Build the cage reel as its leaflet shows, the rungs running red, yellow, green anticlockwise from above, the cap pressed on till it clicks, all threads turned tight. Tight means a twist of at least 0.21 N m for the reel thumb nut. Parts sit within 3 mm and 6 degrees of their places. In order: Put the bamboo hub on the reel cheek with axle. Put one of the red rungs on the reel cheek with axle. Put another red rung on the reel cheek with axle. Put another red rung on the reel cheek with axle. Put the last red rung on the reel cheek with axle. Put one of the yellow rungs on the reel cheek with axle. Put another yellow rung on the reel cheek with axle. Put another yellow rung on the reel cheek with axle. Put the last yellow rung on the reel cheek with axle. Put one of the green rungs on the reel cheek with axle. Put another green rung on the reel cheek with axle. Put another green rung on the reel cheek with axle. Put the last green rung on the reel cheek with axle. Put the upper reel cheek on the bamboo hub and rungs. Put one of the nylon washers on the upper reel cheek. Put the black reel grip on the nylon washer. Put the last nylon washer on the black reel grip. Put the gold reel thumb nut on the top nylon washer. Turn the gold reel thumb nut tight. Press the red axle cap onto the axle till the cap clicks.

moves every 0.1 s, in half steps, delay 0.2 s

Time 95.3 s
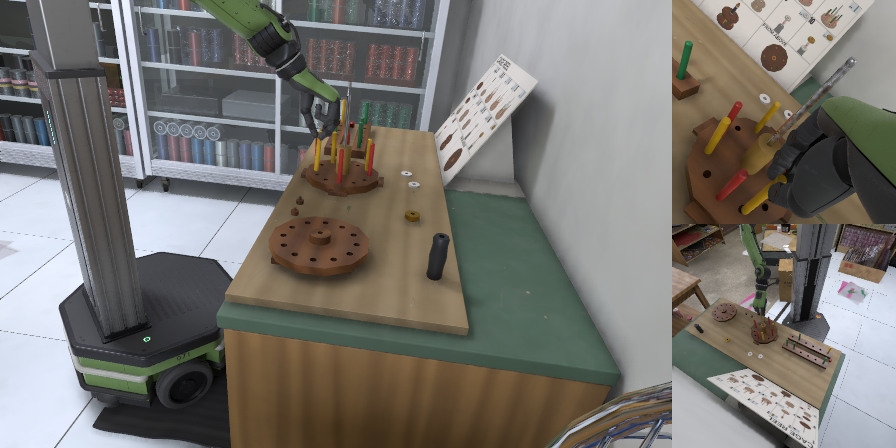C528 R498574491502600500599498510000t516538624i524555626m506551625r490542558e429485446

R499518498
R497520497
R494516496
hold
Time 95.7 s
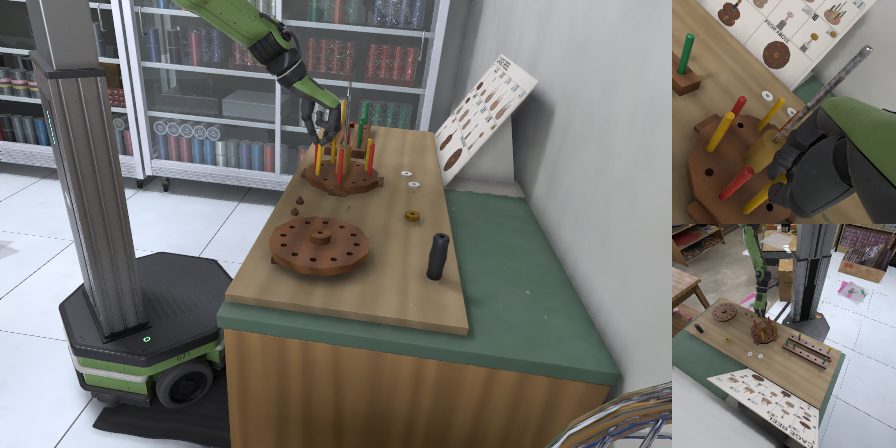C528 R498579491502600500599498510000t516538624i524555626m506551625r490542558e426489449

R499502498500500500500
R500500500
hold
hold
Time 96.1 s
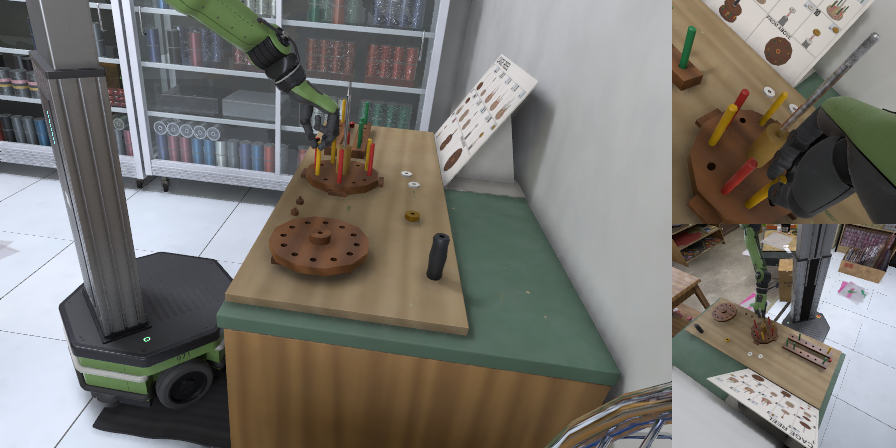C528 R498580491502600500599498510000t516538624i524555626m506551625r490542558e426490449

Rt501504499i499495498
Rt500501500i500498500
Rt500499500i500501500m500501500
Rt500498500i500502500m500502500
Rt500497500i500504500m500504500
Rt500496500i500504500m500505500
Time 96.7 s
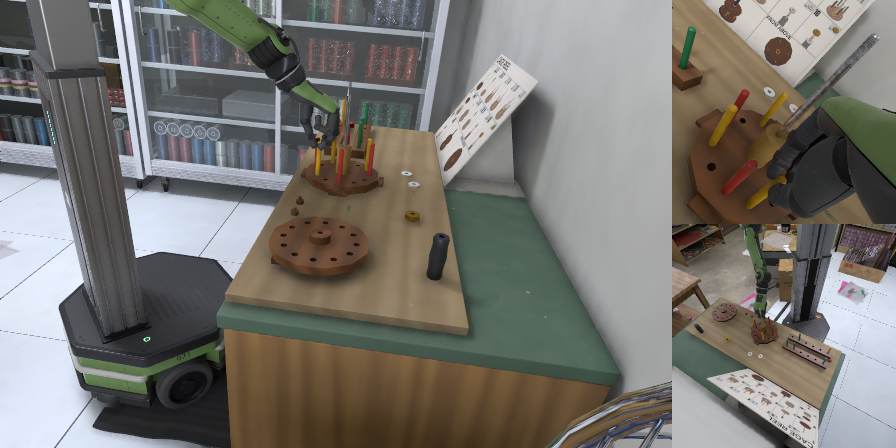C528 R498580491502600500599498510002t515537624i524556626m506552625r490542558e426490449

Rt500494500i499506499m500510500r500499504
Rt500497500i499504499m500508500r500499505
Rt500498500r500499505
Rr500499504
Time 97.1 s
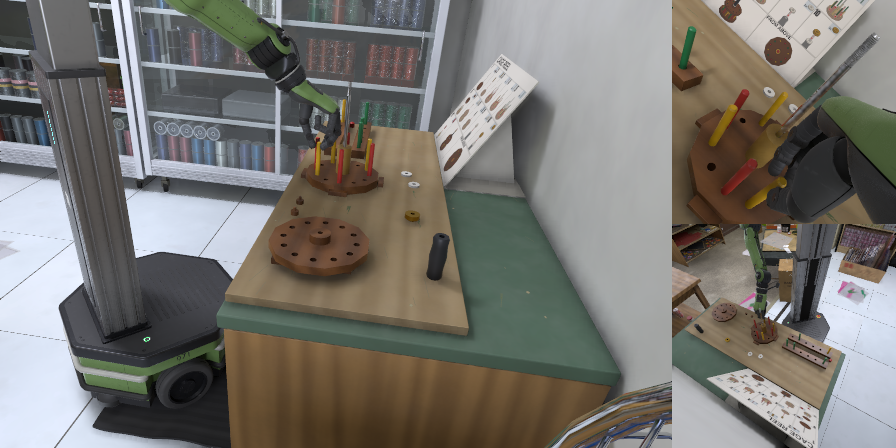C528 R498579491502600500599498510013t515532624i524561625m506559625r490541560e426490449

Rr500499503
hold
hold
R500484500
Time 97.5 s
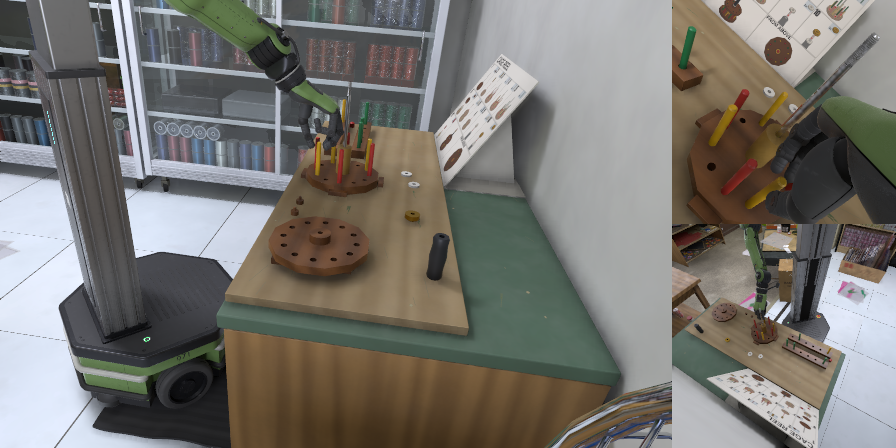C528 R498580491502600500599498510016t515531624i523563625m506563625r490540565e426490449

R499466504i500499500
R495454527500496500500
R490452555501492497500
R490460578501490496500
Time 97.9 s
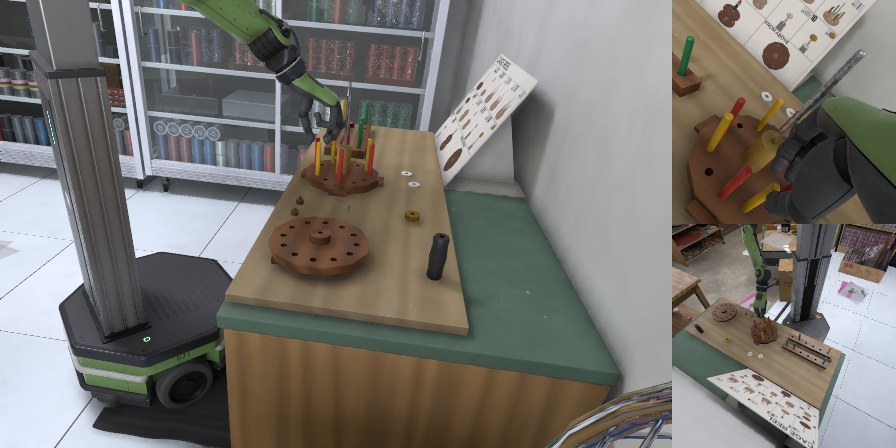C528 R498573493502600500599498511016t515531624i523562625m506563625r490540566e428485447

R493470594500490494500
R496478603498492494500
R501482606499492496500
R505486604499490498500
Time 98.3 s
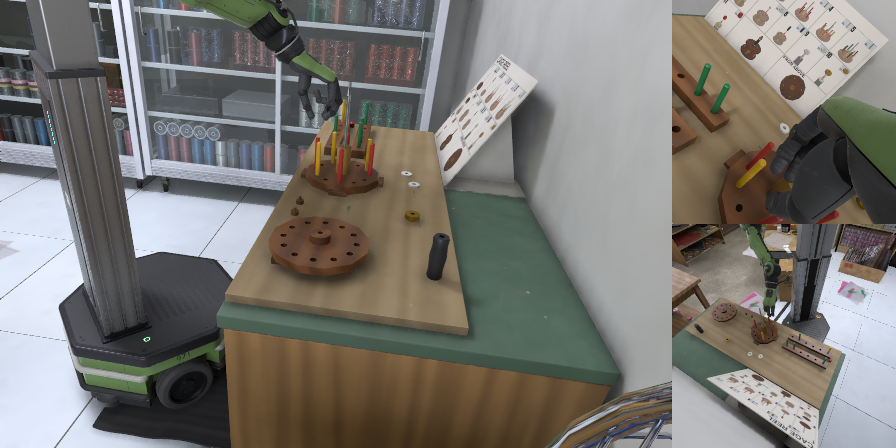C528 R497566512506600500598494518016t515531624i523562625m506563625r490540566e424496454

R508490605500490500500
R510492605501488502500
R512494604499484503500
R514496605499482503500
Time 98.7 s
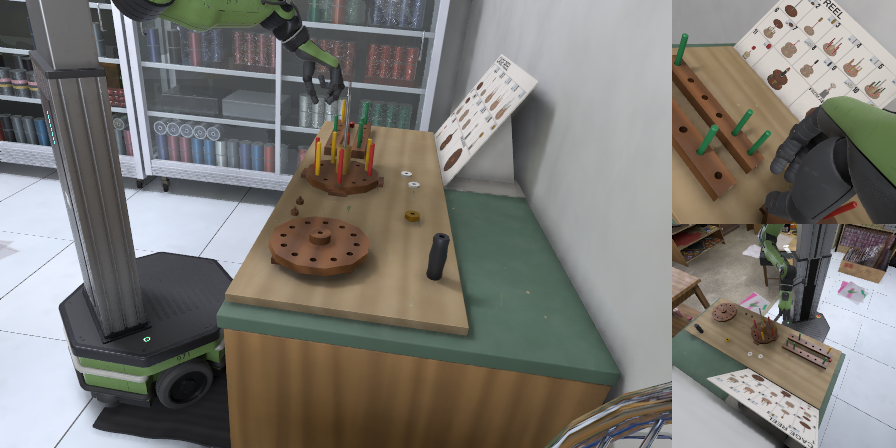C528 R499564534506600500597494525016t515531624i523562625m506563625r490540566e420513475

R516498605501482502500
R518500604503482501500
R520502603503480501500
R522506603501480502500
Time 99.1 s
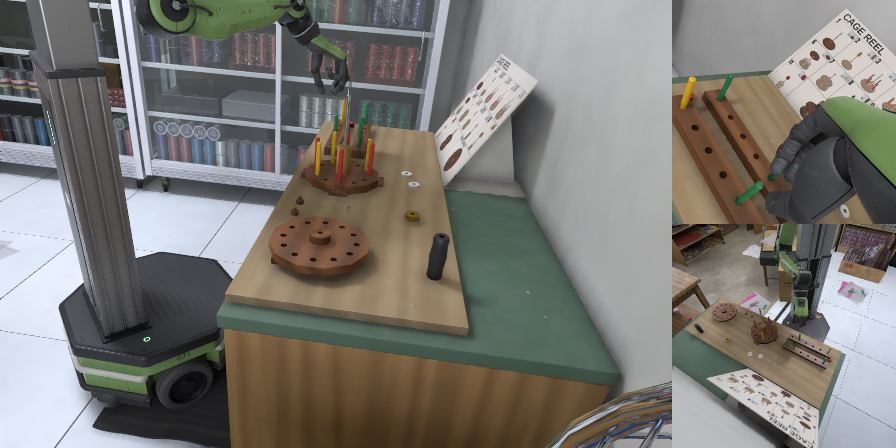C528 R503564557504600501592496538016t515531624i523562625m506563625r490540566e423521499

R524508602501480502500
R527512601502482499500
R530516597502482499500
R530526591502484499500
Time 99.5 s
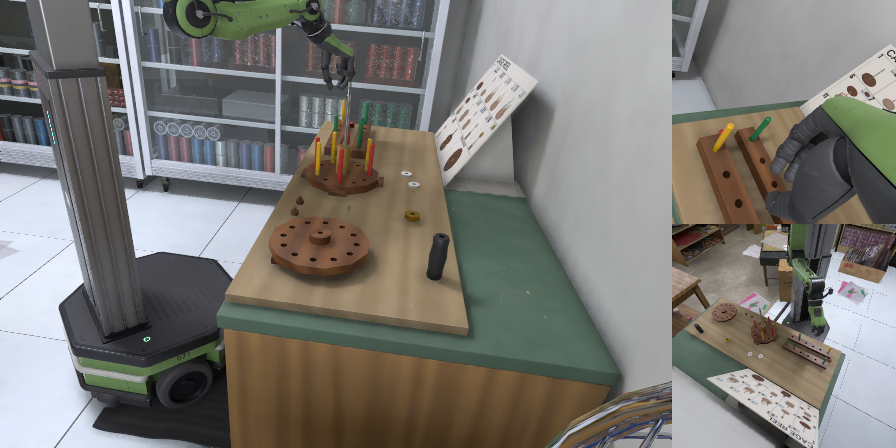C528 R509565578503600502586496551016t515531624i523562625m506563625r490540566e429522519

R529534581502486499500
R519540555
R510538528502496499500
R501524510
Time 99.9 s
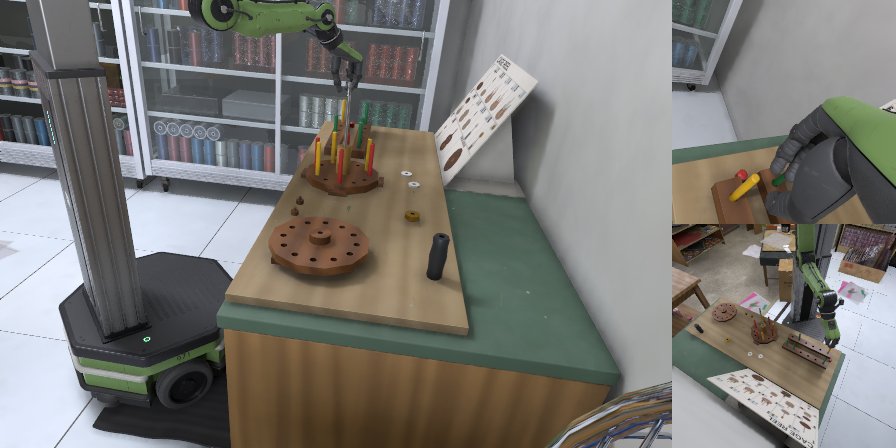C528 R515572595503600502580496559016t515531624i523562625m506563625r490540566e437518534

R501508502
hold
hold
R498512501500498500500
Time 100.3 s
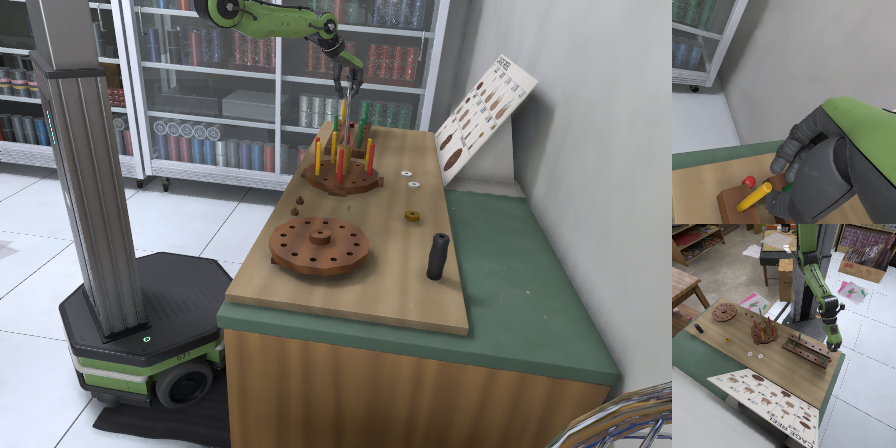C528 R515575596504600503580495560016t515531624i523562625m506563625r490540566e438518535

R495524504
R495526504500498500500
R497520503
hold
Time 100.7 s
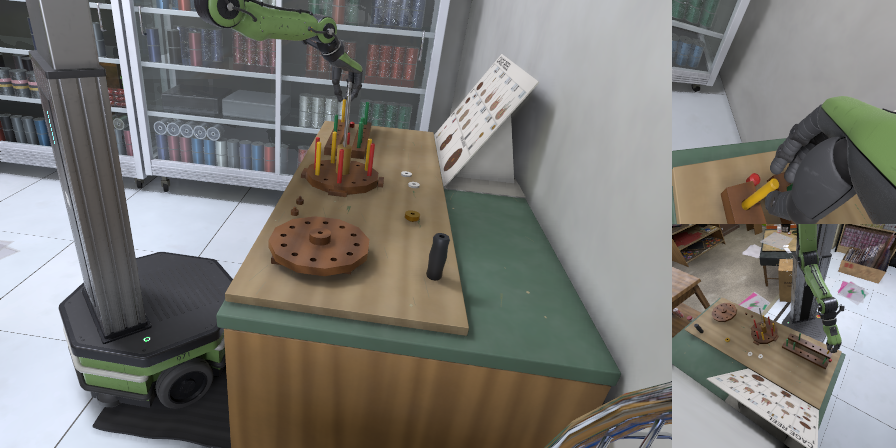C528 R515579597504600503579496561016t515531624i523562625m506563625r490540566e438517535

R498504501
hold
Rt500504500i500496500m500496500
hold
Rt500504500i500496500m500496500
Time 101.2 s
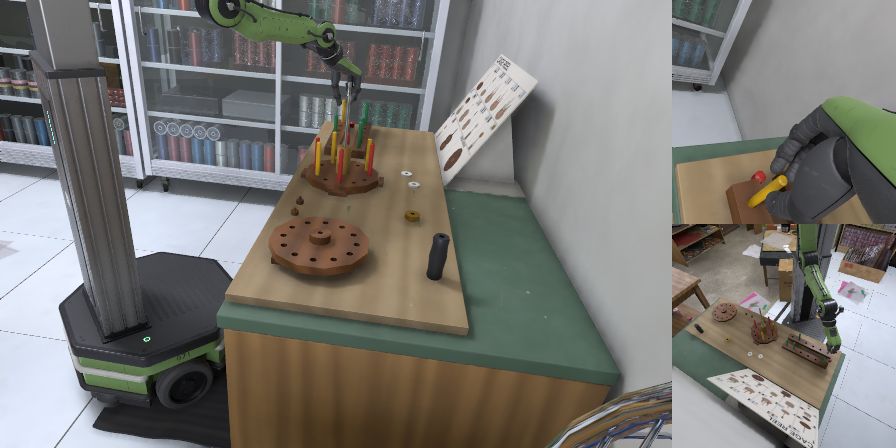C528 R515581597504600503579496561015t515532624i523562625m506562625r490540566e439517536

Rt500504500i500496500m500495500
Ri500496500
Rt500504500i500495500m500495500
Rt499500500i500495500m500495500
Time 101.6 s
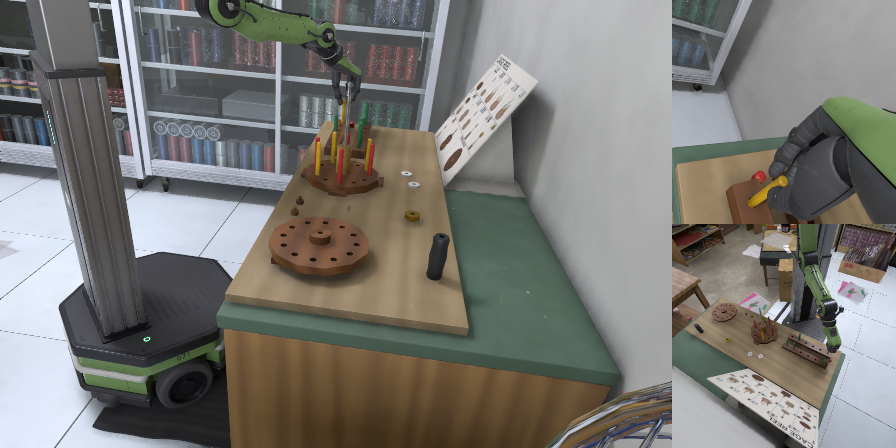C528 R515581597504600503579496561004t515537624i524556625m506556625r490540566e439517536

Ri500497500m500499500
Rt500505498i499499499m500499499
Rt501510497i499499499m500499498r500500497
Rm500498498
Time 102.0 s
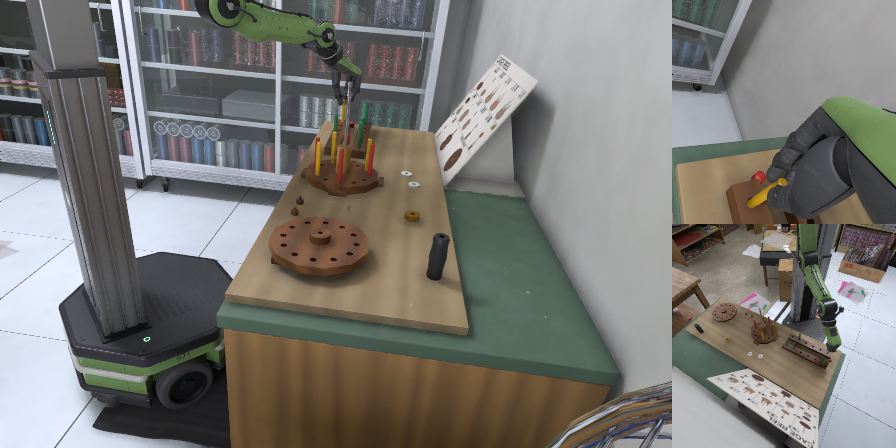C528 R515581597504600503579495561003t515536624i524553626m506555626r490540566e439517536

Ri500496499m500496498r500500497
Ri499495498r500500497
hold
Rr500500497
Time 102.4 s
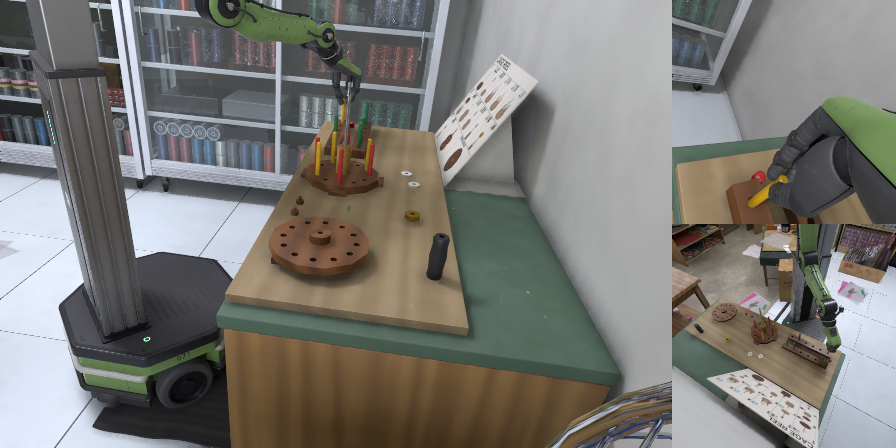C528 R515581597504600503579496561000t515539624i524554626m506555625r490540562e439517536

R500490500t501507498r500500497
R500476500
R500464500r500501498
R500460500
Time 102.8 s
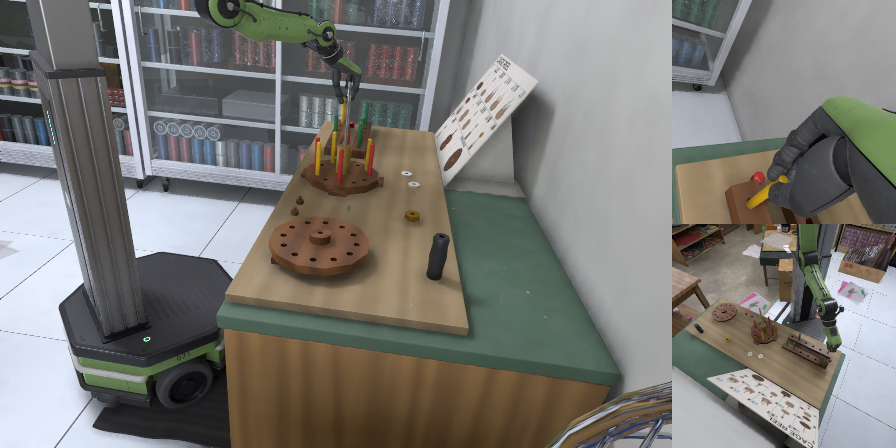C528 R515578597504600503579495561001t515539624i524554625m506554625r490540558e438518535

R497448499
R495428493r500501499
R489414476500504500500
R479416452500508500500
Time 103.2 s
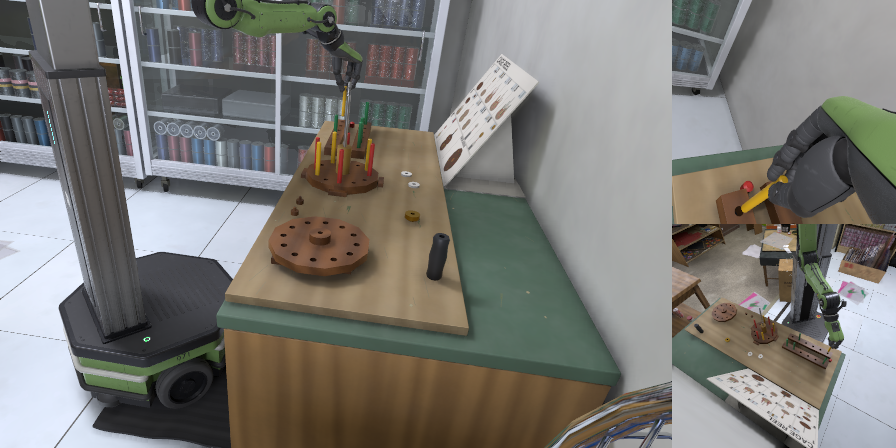C528 R514567596504600503579495561000t515539624i524554625m506554625r490541557e436518534

R473430431500512500500r499501499
R474450414499516498500
R480468401497520499500
R486482395497522499500
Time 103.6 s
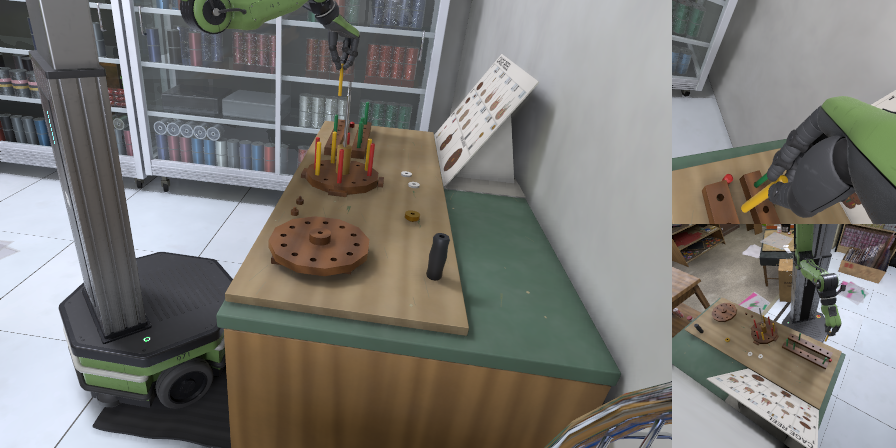C528 R509551583505600503584494554000t515539624i524554625m506554625r490543556e431521523

R495490391499524496500
R504494390499526496500
R511496392498528494500
R517498394500526494500
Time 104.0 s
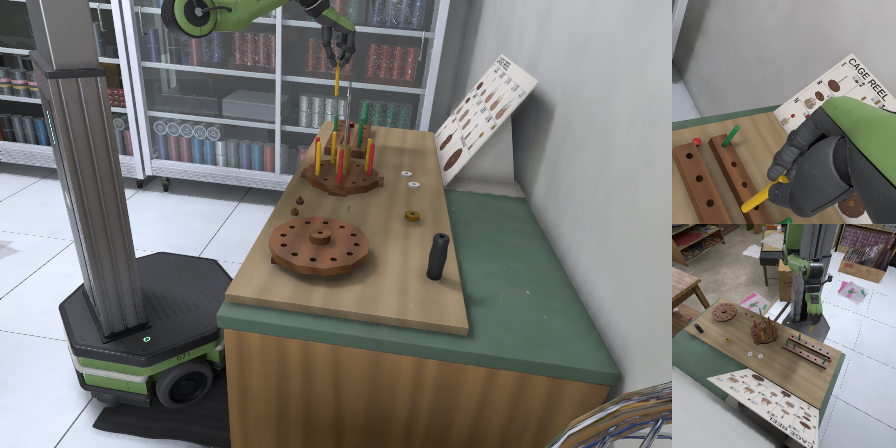C528 R507548560508600501592492538000t515539624i524554625m506554625r489543556e428521502

R524498394499526492500
R528498394499526492500
R531496396501524491500
R533496397501520491500
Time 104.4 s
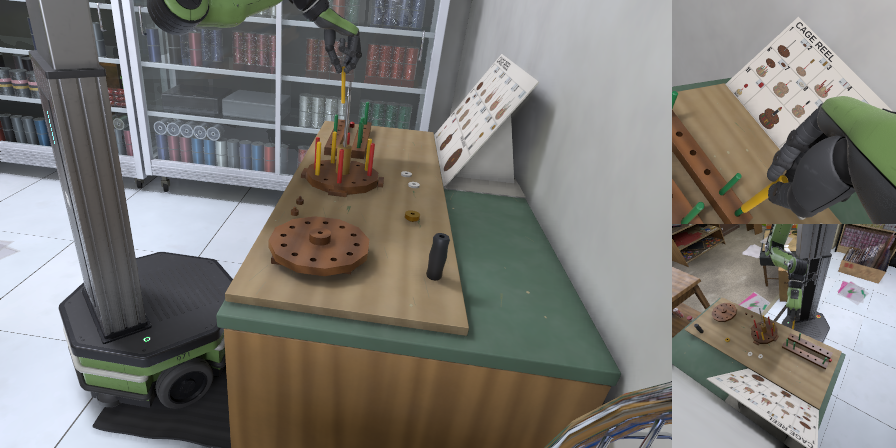C528 R511548538513599499597487520000t515539624i524554625m506554625r489543556e432512478

R536496398503516490500
R537496396505512490500
R535496394506508494500
R531500396506502500500
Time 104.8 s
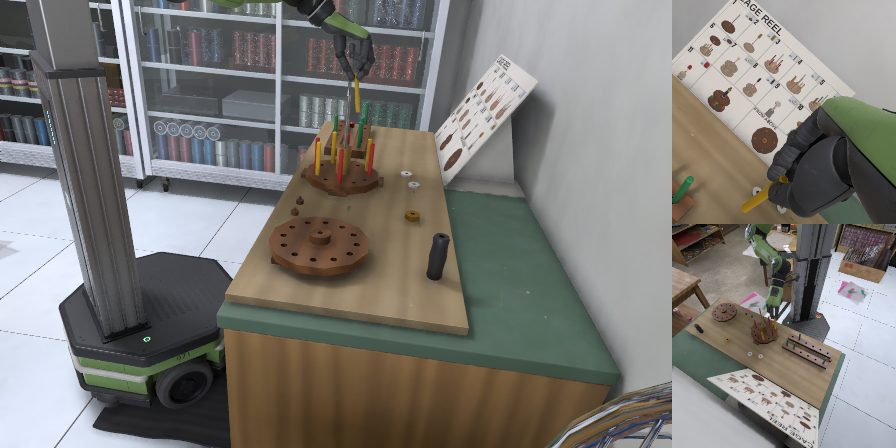C528 R519547515520598499598480507000t515539624i524554625m506554625r489543556e439493456

R523512403504504505500
R510526407501516510500
R495540419499526509500
R484554438498532505500
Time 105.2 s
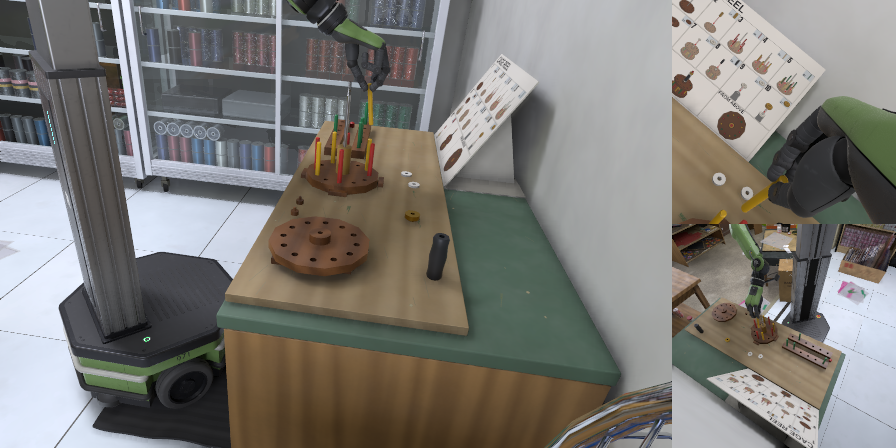C528 R523550494517599502599483501000t515539624i524554625m506554625r489543556e449468444

R481566458498536505500
R482576473498534507500
R487574488501528508500
R494562496501522508500
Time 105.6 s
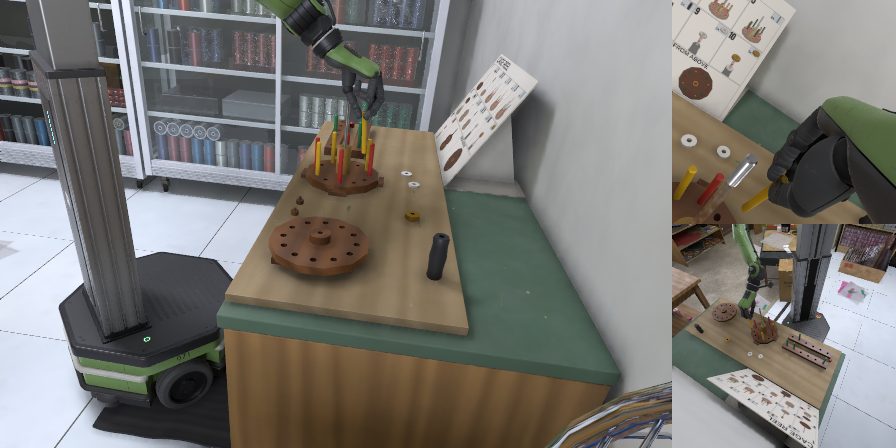C528 R519564483512599497597488477000t515539624i524554625m506554625r489543556e439483448

R499540498500514506500
R500518500501506502500
hold
R500498500
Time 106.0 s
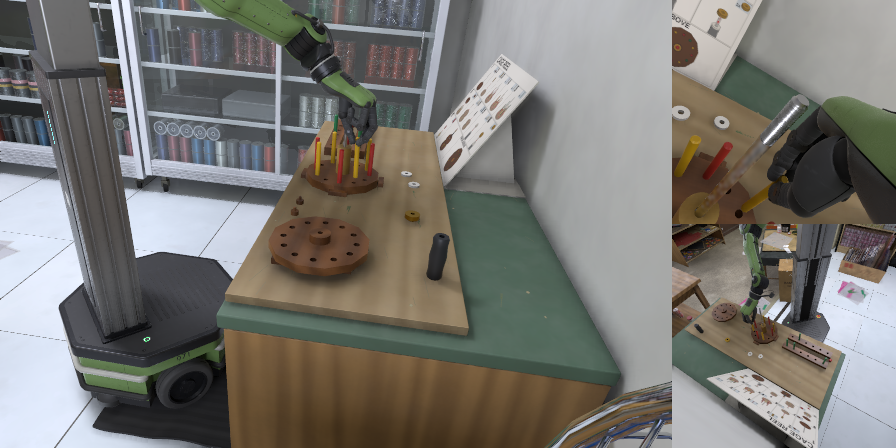C528 R518574483507600497594492467000t515539624i524554625m506554625r489543556e436494455

hold
R501502502
R497508503
R497514503501500502500
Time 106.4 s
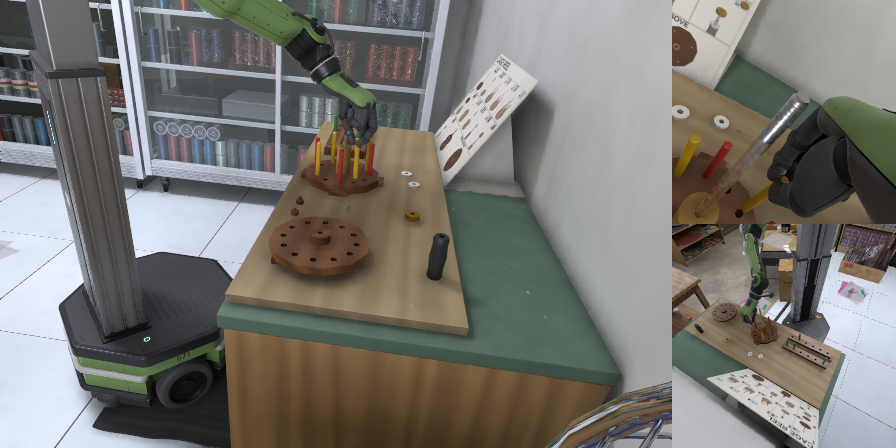C528 R518574483507600497594492467000t515539624i524554625m506554625r489543556e436494455

R498518501
R502518499501498502500
R503520501
R503516501
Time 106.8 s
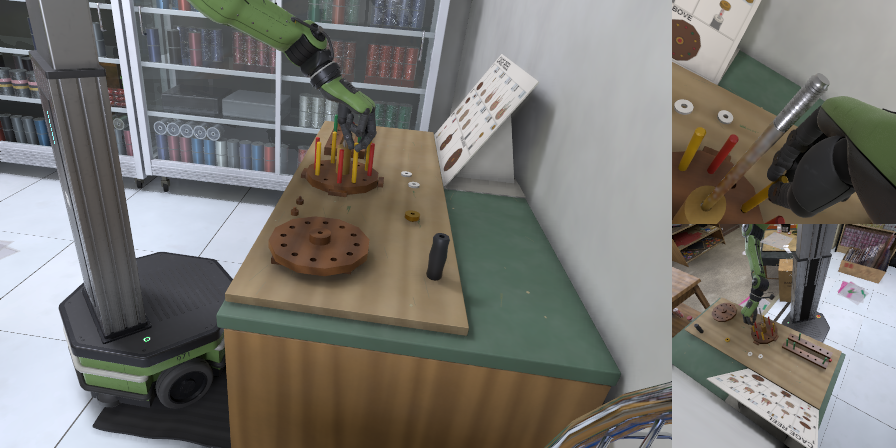C528 R518577483506600498594494467000t515539624i524554625m506554625r489543556e435496457

hold
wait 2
R500500500t500504499i499497499m500498500
Rt500501500i500499500m500499500
R500500500t500499500i500502500m500502500
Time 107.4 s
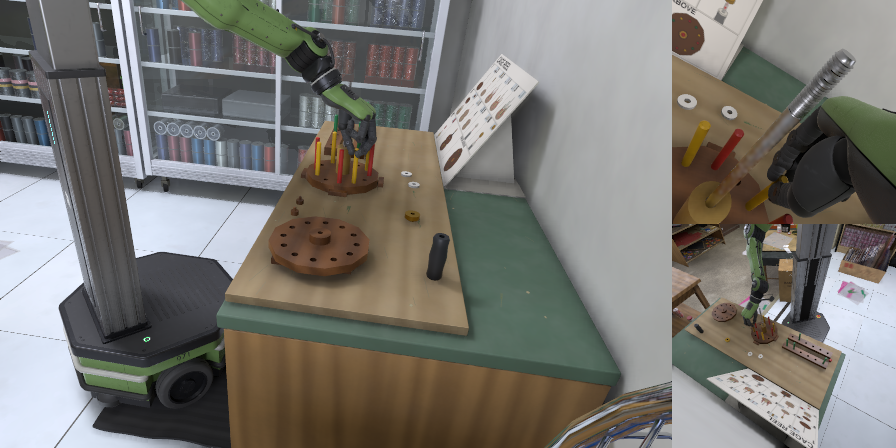C528 R518579483506600498594494467000t515539624i524554625m506554625r489543556e435498459

Rt500497500i500503500m500503500
Rt500496500i500504500m500504500
Rt500494500i500507500m500506500r500499502
Rt500496500m500505500r500499505
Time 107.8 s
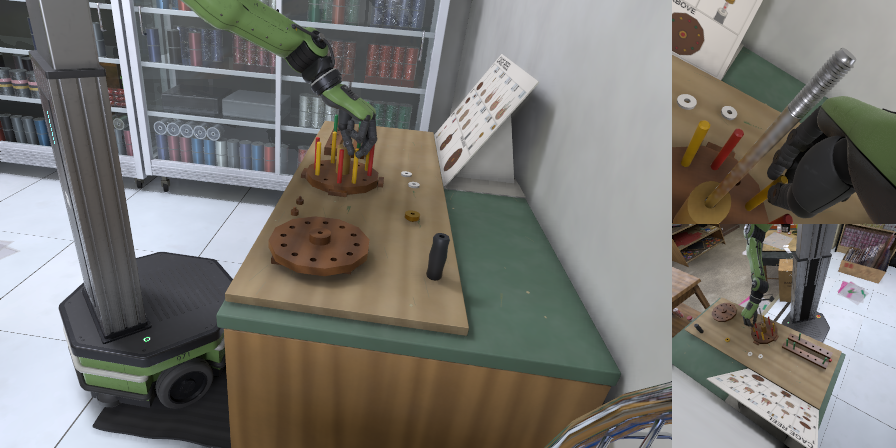C528 R518579483506600498594494467005t515536624i524557625m506557625r489543556e435498459

Ri500504500
Rt500499500i500501500r501499506
Rr501499505
Rr500499505
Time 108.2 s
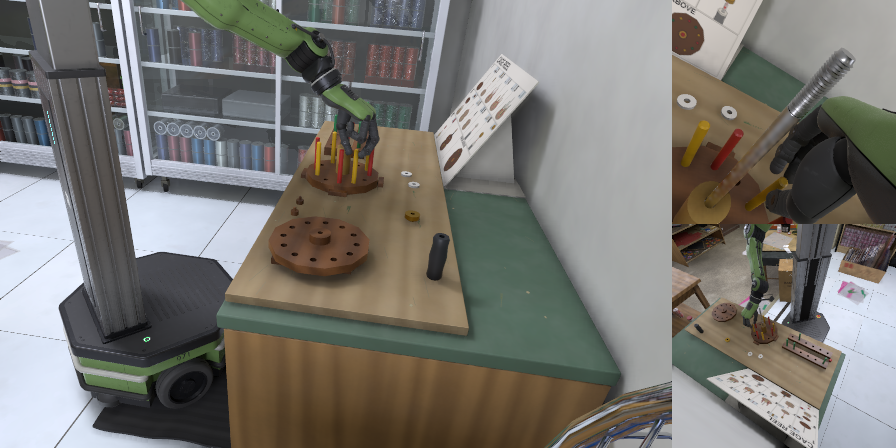C528 R518579483506600498594494467015t515532624i524563626m506562625r489542560e435498459

hold
hold
R500484500
R503466501499500496500
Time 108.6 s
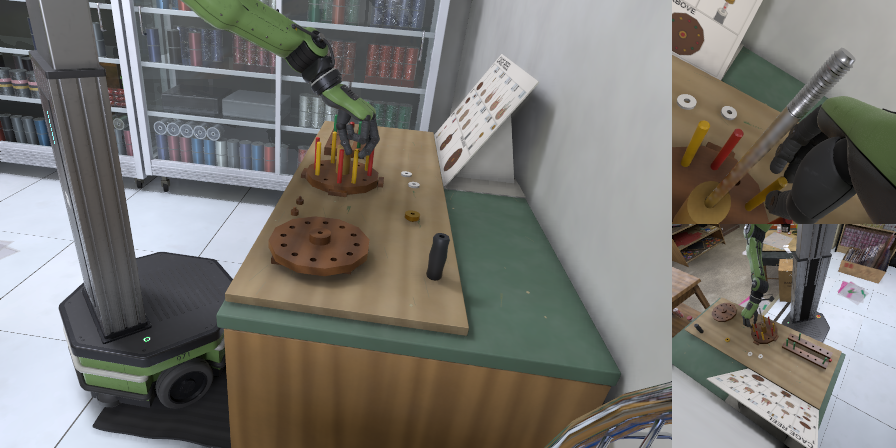C528 R518579483506600498594494467016t515531624i524563626m506562625r490540566e435498459

R524452508495496493500
R544446523493490492500
R552450550491488493500
R546460575492488496500
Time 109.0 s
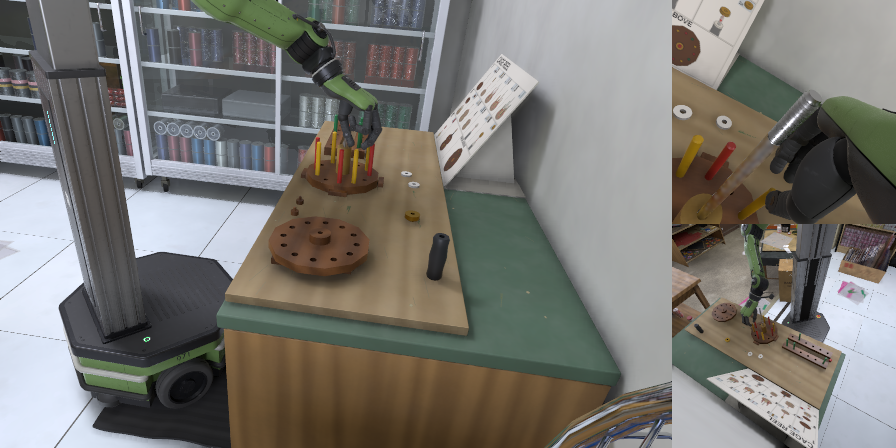C528 R522572484509599496595490470016t515531624i524563626m506562625r490540566e438494456

R529472594494486502500
R511482602494484506500
R497490605497482510500
R489498606498478511500
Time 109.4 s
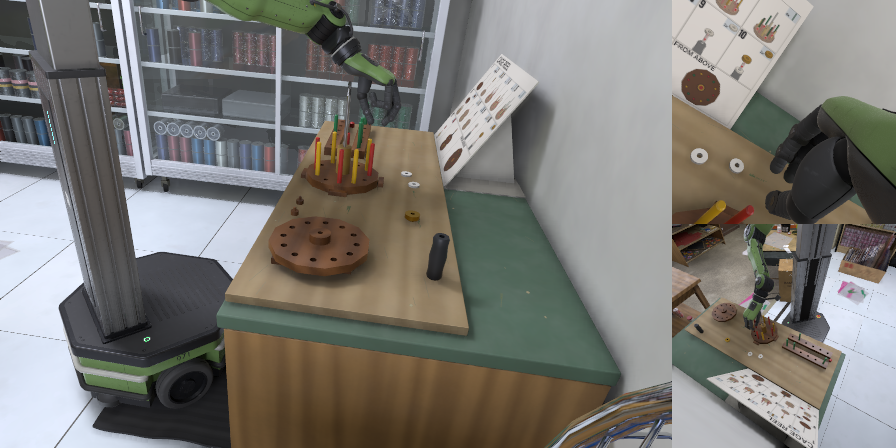C528 R530564500510599492597488480016t515531624i524563626m506562625r490540566e442503468

R484508605498474511500
R480516605500472511500
R479530597500472511500
R481542583500474511500
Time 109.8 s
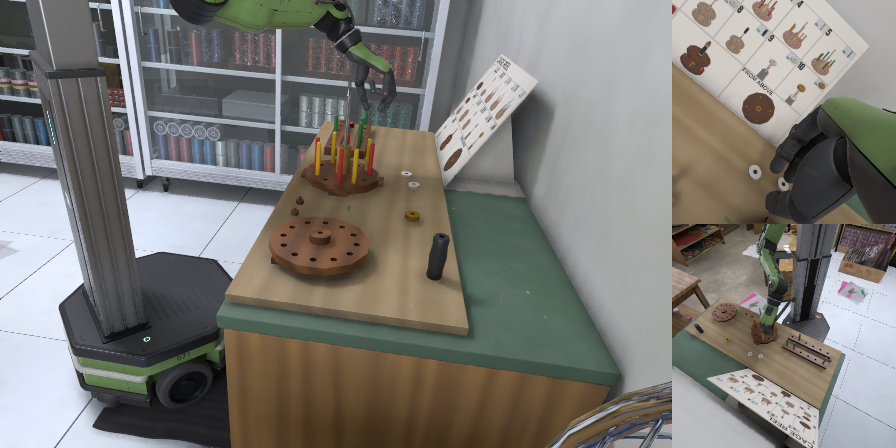C528 R528564522503600491600496497016t515531624i524563626m506562625r490540566e442512485

R486546556500480506500
R491544529501486502500
R495528510
R499508503500498500500
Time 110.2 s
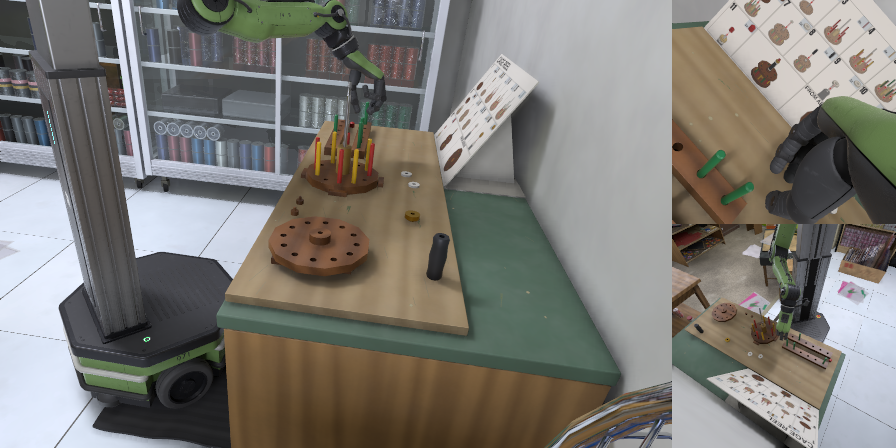C528 R524573537499600491599503514016t515531624i524563626m506562625r490540566e440517496

R500500500
hold
R498502501
R499512503500498500500
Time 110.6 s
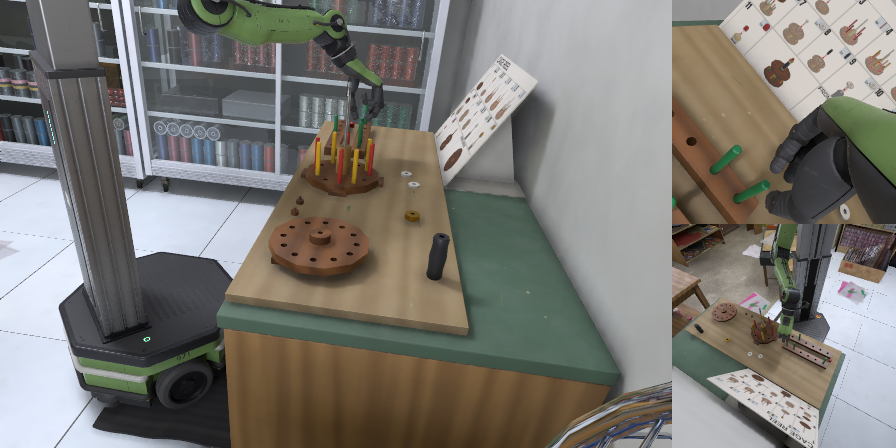C528 R524575538499600491599503516016t515531624i524563626m506562625r490540566e440517497

R498524507500496500500
R499524509500496500500
R498520507500496500500
R497512503
